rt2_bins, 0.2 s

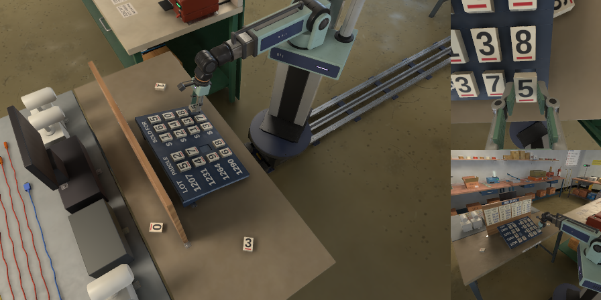R 545 -316 74, 26 -16 -95, -53 -85 0, 33. Base. Camera 1271 192 1100, -47 -23 -85, -44 90 0

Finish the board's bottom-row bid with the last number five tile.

0 130 127 122 128 128 128 254 128 128 128
